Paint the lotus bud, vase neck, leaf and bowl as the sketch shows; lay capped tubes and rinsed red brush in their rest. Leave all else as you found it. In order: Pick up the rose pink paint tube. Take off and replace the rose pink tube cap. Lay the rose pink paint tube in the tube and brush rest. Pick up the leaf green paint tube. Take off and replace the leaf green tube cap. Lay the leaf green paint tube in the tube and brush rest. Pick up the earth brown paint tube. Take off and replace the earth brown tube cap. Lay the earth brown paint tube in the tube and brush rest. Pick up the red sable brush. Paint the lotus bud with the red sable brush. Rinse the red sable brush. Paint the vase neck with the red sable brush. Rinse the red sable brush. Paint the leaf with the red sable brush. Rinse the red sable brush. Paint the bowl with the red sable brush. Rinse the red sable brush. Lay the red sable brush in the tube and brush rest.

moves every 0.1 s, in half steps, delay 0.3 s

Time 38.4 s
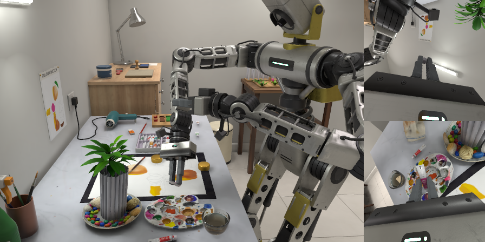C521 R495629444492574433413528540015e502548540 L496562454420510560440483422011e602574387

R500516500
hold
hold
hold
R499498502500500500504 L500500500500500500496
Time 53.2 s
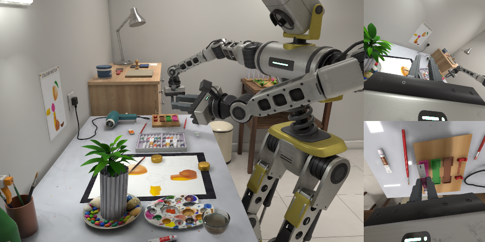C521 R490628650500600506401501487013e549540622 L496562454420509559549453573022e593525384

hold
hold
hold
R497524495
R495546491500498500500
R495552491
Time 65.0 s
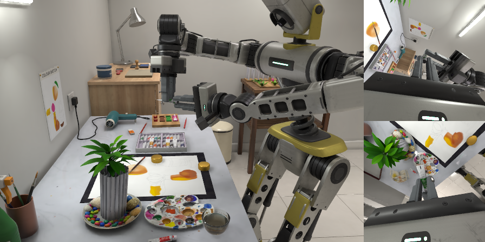C521 R491563458495598479560519578013e502528539 L496562454421510560474405481011e597538381

R498500499488502508500 L498500499585490436500
R500498500491502508500 L500500500565492450500
L500500500531496476500
hold
hold
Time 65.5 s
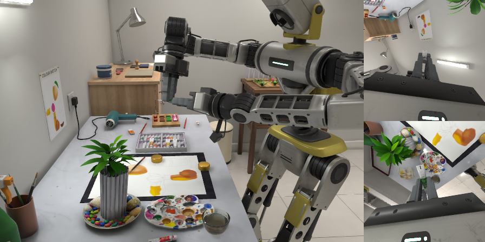C521 R490563458487594469559533574013e501530545 L496562454420510560440477423011e598546380

R500500500 L500502500499500502500
hold
hold
R500500500495500503508 L500500500536496473500
R500500500489500507500 L500500500573492444500
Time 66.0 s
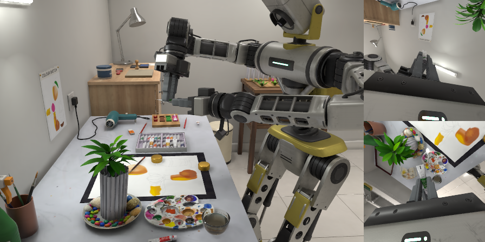C521 R490563458486594468559534574013e501530545 L496562454420509560440486421011e599546380

R499500502488502508500 L500500500585490436500
R498498499488502508500 L500500500585488436500
R498500499488502508500 L500500500585488436500
R500500500487502510508 L500500500585490436500
R499500502488502511500 L500500500587490434500
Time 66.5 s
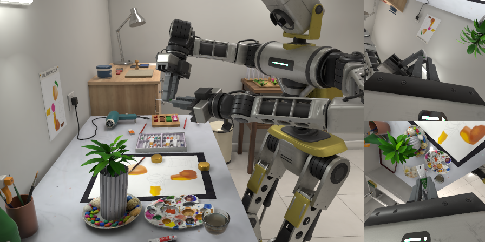C521 R490563458481590461557542570014e501531550 L496562454420510560452549428011e599548380

R500498500489500509500 L500502500587490434500
R498500499488500508500 L500502500585490436500
R498500499488502508500 L500502500585488436500
R499498502488502508500 L500500500585488436500
R500498500488502508500 L502500501585490436500
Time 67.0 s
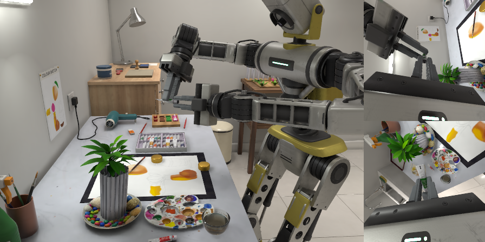C521 R490563458473583452554555564015e501534555 L496562454420510560507600494011e599549380

R498500499489502509500 L500500500585490436500
R498500499488502511500 L500500500585490436500
R500498500487502510500 L500500500585490436500
R500498500488500508500 L502502501585490436500
R500500500488500508500 L500502500585490436500
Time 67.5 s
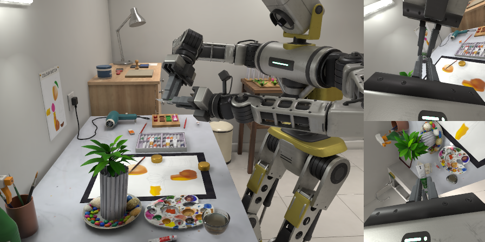C521 R490563458465574443550566556015e501536560 L496562454420510560555551566011e599551380

R498500499488502508500 L500502500587490434500
R499498502489502509500 L500500500587488434500
R500498500489500509500 L500500500585488436500
R500500500488502508500 L500502500585490436500
R498500499488502508500 L500502500587490437500e502520504
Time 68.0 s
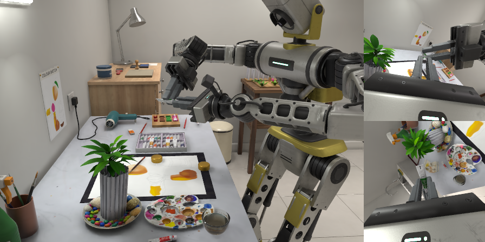C521 R490563458458564435544576547015e501540564 L496562454420510560548451573011e600554381

R498498499487500510500 L500500500587490437500
R500498500487502510500 L500500500585490436500
R500498500488502508500 L500502500585490436500
R500498500489500509500e503510513 L500502500585490436500
R500498500488502508500 L500502500587490434500
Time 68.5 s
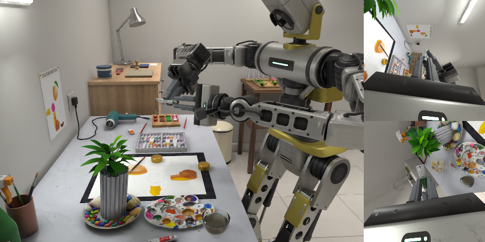C521 R490563458452552429537585537015e502545567 L496562454420509560494400507011e601560382

R500498500488502508500 L500502500587488434500
R498500499487502510500 L500502500585488436500
R497498500488502508500 L500502500579490441500
R497500503493500505500 L499502502549494463500
R493500505
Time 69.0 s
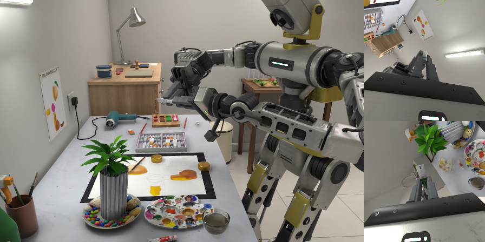C521 R490563458447539425530591527015e503549569 L497562454420509559445448434011e602571386

R479502516 L500502500501500498500
R465504526
R476504519
hold
hold
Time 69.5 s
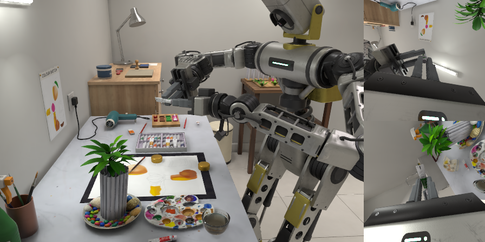C521 R486563460446534423527594522015e504551574 L496563454420510560440484422011e602574387

hold
hold
R483506520
R467516543506496500500
R468540572515486497500
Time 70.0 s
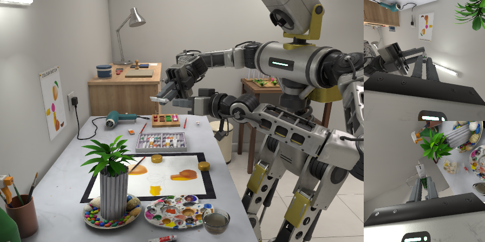C521 R484563462446534423528593522014e505551575 L496562454420510559440483422011e602574387

R479564587527476496500e540462589
R498580571531468500500e532466561
R515588538533462507500e514476527
R528596492533456517500e487490481
R534594450530452523500
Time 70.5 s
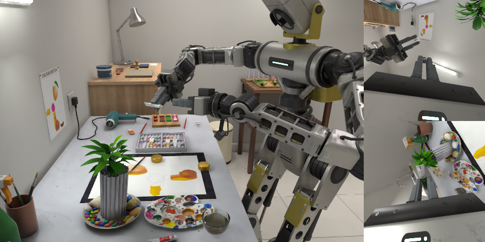C521 R478576479459548422523588542014e512544593 L496562454420509559440483422011e602573387

R534588419524454528500
R531576401518458531500
R527566390514464530500
R523558386510468529500
R521552382507472529500
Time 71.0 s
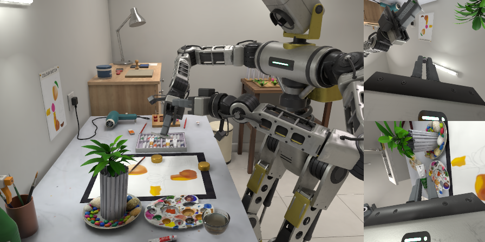C521 R487603462480562424477573565014e504546576 L496562454420510559440483422011e602574387

R519548380506474531500e500528372
R515546382504478529500e512524374
R513544388504482527500
R508540416502486520500
R505530447500492513500
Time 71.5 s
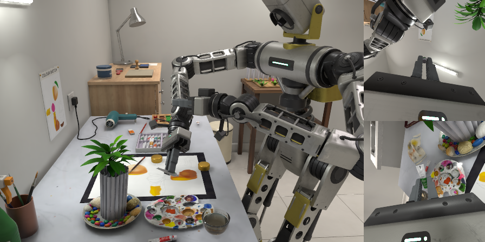C521 R492616432483562423445559559014e502554541 L496562454420510559440483422011e602574387

R502518476
R501504493499500502500
hold
hold
R497522500
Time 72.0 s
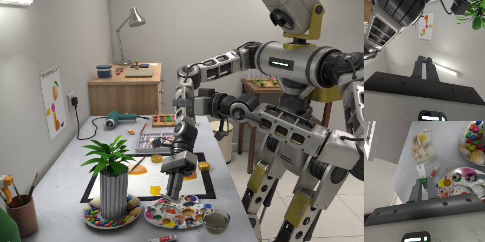C521 R494623419482560422435552555014e507559527 L496562454420509559440483422011e602574387

R496542502
R499554502
R499556502
R500546500
R500530500
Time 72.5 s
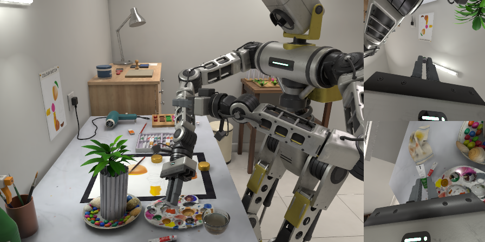C521 R493632419482560422435552555014e509564526 L496562454420510559440483422011e602574387

R500516500
hold
R502500501
hold
R500500500501500498504 L500500500500500500496
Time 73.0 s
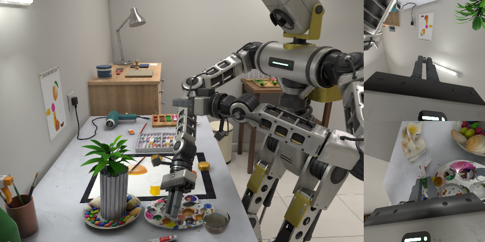C521 R493638419482560422435552555014e512569524 L496562454420509559440483422011e602574387

L500500500500500500504
hold
R500500500499500502504
hold
hold
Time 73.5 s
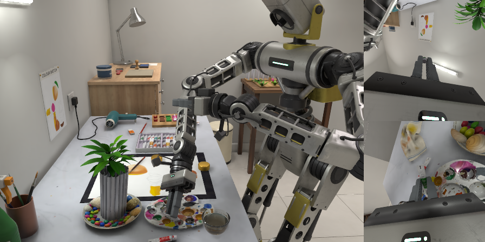C521 R493638420482561422435552556013e512569524 L496562454420509559440483422011e602574387

hold
hold
hold
R500500500500500500508
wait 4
R500476500
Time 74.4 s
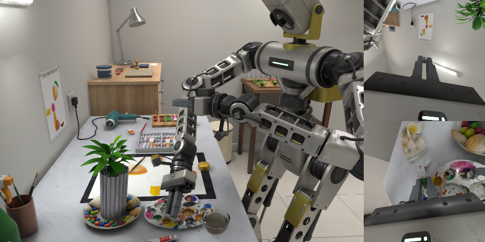C521 R493638420482560422435552555014e512570524 L496562454420509559440483422011e602574387

R499454504501502496500
R499452526504512480500
R501458548505522463500
R498454574505534447500e464436558
R495446590506546437500
R489434598503552440508
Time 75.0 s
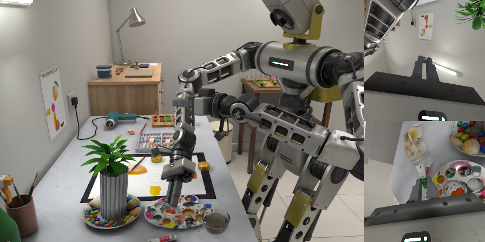C521 R493628425484564425449559562014e506560530 L496562454420509560440483422011e602574387

R484420594498554449500
R477406583494554464500
R474398575489552475500
R470390564486548486500e507464579
R468384554481544495500
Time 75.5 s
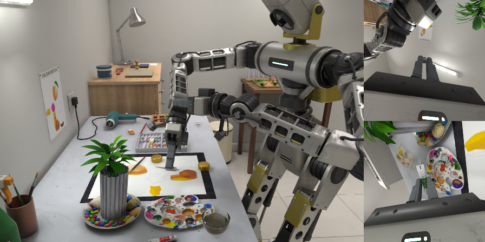C521 R490608450484572432515570570014e501548556 L496562454420509560440483422011e602574387

R471378544477540502500
R476378532474536507500
R486394517475528511500
R497420503481518510500e503482503
R511454491489510507500e498486490 Le500496497
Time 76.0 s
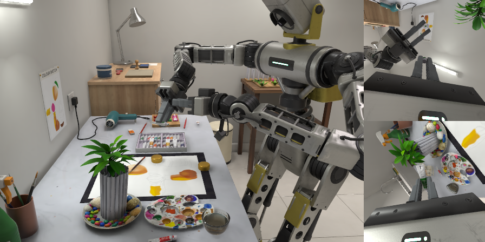C521 R482576464459559430542580543014e503541574 L496562454420509560440483422011e602574387

R517482486
R511496491
R504502495
hold
R500500500
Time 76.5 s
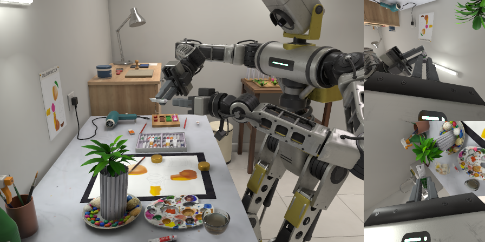C521 R484564462450550430541585532014e503538573 L496562454420510560440483422011e602573387

R503500500
R507498495502498501500
R515498489
R519498487500498503500
R517498489
R509500492
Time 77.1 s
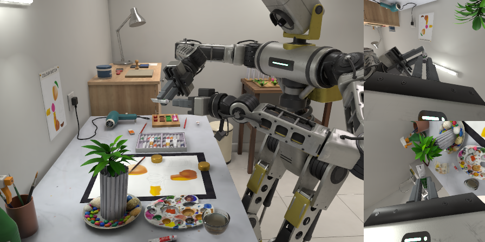C521 R486564461450551430540585533014e503538571 L496562454420510559440483422011e602573387

R503500497
hold
hold
R501500498
R503500497
R507500495
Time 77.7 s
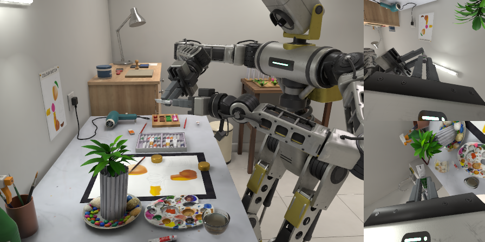C521 R488564459450550429539586533014e502538569 L496562454420509559440483422011e602573387

R508498494
R507498495
hold
R500500500
hold
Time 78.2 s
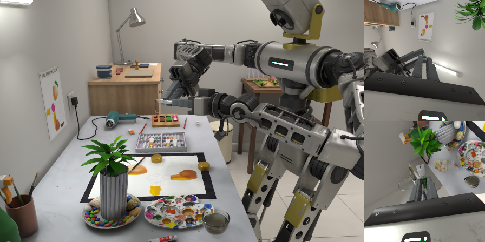C521 R490564458450550429539586533014e502538568 L496562454420509559440483422011e602573387

hold
R501500498
R505500497501500498500 L500500500493500505500
R505500497507500495500 L500500500464504527500
R505500497509498492500 L500498500431508551500
R504500498511498491500 L500500500416510563500
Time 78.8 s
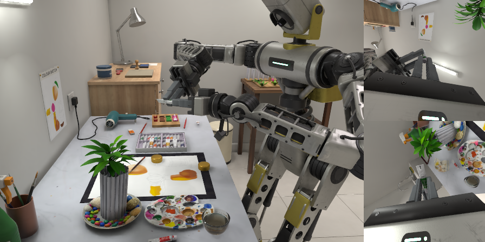C521 R490564458450550430540586533014e502538567 L496562454420510559440481422011e602573387

R503500500511498491500 L499500502413512566500
R503500500512498492500 L497500500412512564500
R504500498513498490500 L497500500412510564500e495462488
R504502498512498489500 L500500500413510566500
R504500498511498491500 L500498500413510566500
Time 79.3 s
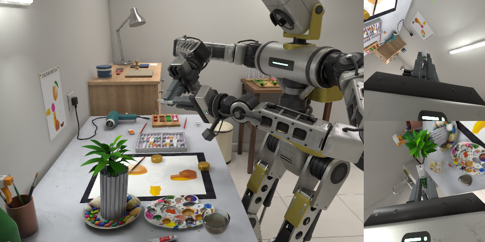C521 R490564458455561435545578542014e502534565 L497562454420510560468410472011e601566384

R503500500512498492500 L499498502413510566500
R503500500513498490500 L499500502412512564500
R501500498512498489500 L497500500412512564500
R501500498511498491500 L497500500415510564500
R503500500512498492500 L500500500415510564500
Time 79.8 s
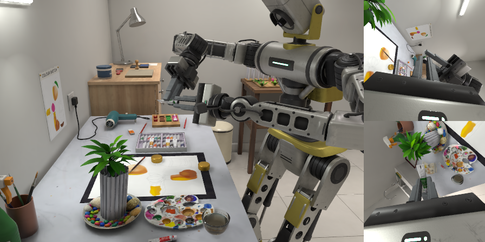C521 R490564458462572443552568552014e501530561 L497562454420510560528419551011e600555381

R503500500512498492500 L500500500415510564500
R501500498512498492500e502484486 L497500500413510566500
R500500500511498491500 L497500500413510563500
R502500501511498491500 L500500500413510563500
R502500501513498490500 L500500500415510564500
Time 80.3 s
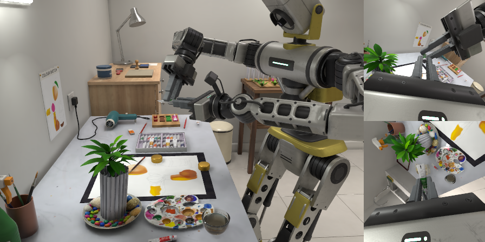C521 R491564458469581451556557560014e502527556 L497562454420509560561509579011e600552380

R502500501513500490500 L498500499415510564500
R500500500512500492500 L498500499415508564500
R499500502512498492500 L498498499413510566500
R500502503512498492500 L500498500413510566500
R500502503512500492500 L500500500415510564500
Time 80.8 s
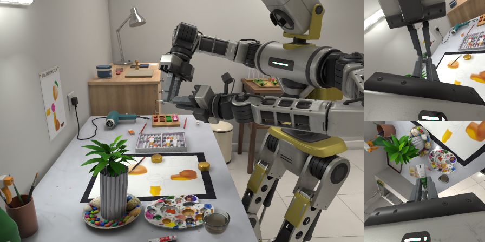C521 R491564458477589460560545566014e502525551 L497562454420510560533590529011e599550380

R499502502513500490500 L500500500415510564500
R497500500512498492500 L498498499415510564500
R499500502511498491500 L498498499415510564500
R497500503511500491500 L500500500415510564500
R497500503512500492500 L501500498415510564500
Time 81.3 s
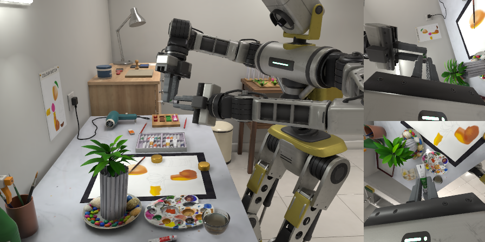C521 R491564458486595471562532572014e503524545 L496562454420510559473582450011e599548380

R497500503514500493500 L501500498415510564500
R497500503512498492500 L501500498415510564500
R496500505512498492500 L501500498415510564500
R496502505512500492500 L503502497419510560500
R497500503508500496500 L501500496451506537500
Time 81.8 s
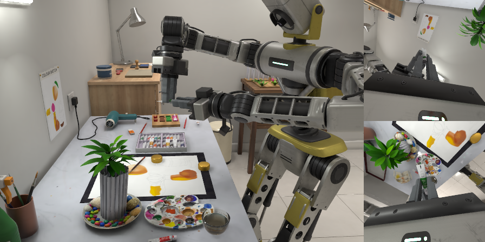C521 R491564459495598481563518576014e504523539 L496562455420509560440493420011e598546380

hold
L501500496499498502500
hold
R496502502
hold
